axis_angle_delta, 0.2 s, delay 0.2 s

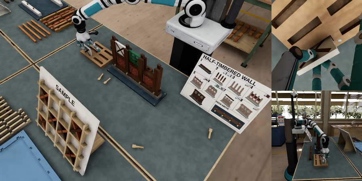R 486 -582 81, 0 -1 -100, 100 -1 0, 15, tips 0 -16 146, 111 -36 131, 9 12 147, -9 13 147, -113 -36 129. Base. Camera 1017 441 1007, -43 -41 -81, -68 73 -1

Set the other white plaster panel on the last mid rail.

gripper: 0.0; thumb: 0.0 0.3 0.0; index: 0.2 -0.1 -0.2; middle: -0.2 -0.3 -0.1; ring: 0.2 -0.4 -0.1; little: 0.1 0.0 0.0
base: 0.0 0.0 0.0
